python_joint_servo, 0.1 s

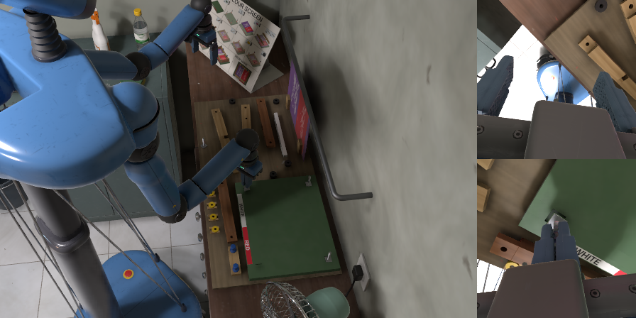R joints 3 4 105 0 -109 -10, 454 -237 78, 0 0 -100, 12 -99 0, 6. L joints 0 49 65 0 -114 0, 683 215 249, 0 0 -100, 0 -100 0, 94. Torso joints 827. Base. Camera -343 -992 1547, 45 45 -77, 71 -71 0
right.servo_j([0.054, 0.071, 1.836, -0.004, -1.906, -0.176])
right.gripper.move(0.006)
left.servo_j([-0.001, 0.849, 1.136, 0.000, -1.985, 0.001])
left.gripper.move(0.094)
torso.move(0.827)
base.move(0.000, 0.000, 0.000)

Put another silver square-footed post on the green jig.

right.servo_j([0.052, 0.068, 1.828, -0.003, -1.895, -0.173])
right.gripper.move(0.000)
left.servo_j([-0.002, 0.848, 1.139, 0.000, -1.987, 0.001])
